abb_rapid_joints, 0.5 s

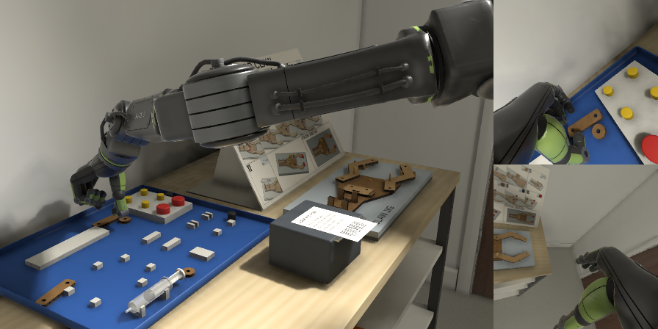R joints 115 46 -76 128 -93 100 -100, 380 -138 362, 0 0 -100, 100 0 0, 96, tips 15 -12 123, 21 106 124, 4 106 125, -13 107 122, -28 104 102. L joints 51 70 -65 58 64 -41 36, 504 651 23, 0 0 -100, -79 -61 0, 20, tips 16 -22 106, 17 -70 107, 6 -44 74, -9 -41 66, -21 -39 59. Torso joints 416. Base. Camera -465 675 450, 90 -28 -33, -29 -96 0
T_ROB_R: MoveAbsJ [115.5,46.5,-75.6,127.9,-92.7,99.5,-99.8], vmax, fine, tool0;
T_ROB_R: g_MoveTo 96.0;
T_ROB_R: Set_thumb [15.0,-12.0,123.1];
T_ROB_R: Set_index [21.1,105.6,124.2];
T_ROB_R: Set_middle [4.0,106.3,125.3];
T_ROB_R: Set_ring [-12.5,106.7,121.6];
T_ROB_R: Set_little [-28.1,104.4,102.2];
T_ROB_L: MoveAbsJ [51.2,70.1,-64.5,58.3,63.7,-41.1,36.0], vmax, fine, tool0;
T_ROB_L: g_MoveTo 20.2;
T_ROB_L: Set_thumb [16.3,-21.7,106.3];
T_ROB_L: Set_index [17.0,-70.0,107.4];
T_ROB_L: Set_middle [5.8,-43.7,74.3];
T_ROB_L: Set_ring [-9.4,-40.6,65.6];
T_ROB_L: Set_little [-21.2,-38.9,59.1];
Set_torso [416.0];
Set_base [0.0,0.0,0.0];

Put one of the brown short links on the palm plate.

T_ROB_L: MoveAbsJ [49.9,68.3,-64.6,55.6,63.4,-39.3,36.6], vmax, fine, tool0;
T_ROB_L: g_MoveTo 16.1;
T_ROB_L: Set_thumb [16.4,-24.3,105.5];
T_ROB_L: Set_index [17.0,-67.7,107.5];
T_ROB_L: Set_middle [6.4,-43.7,72.9];
T_ROB_L: Set_ring [-10.5,-40.7,64.7];
T_ROB_L: Set_little [-20.9,-39.2,59.1];
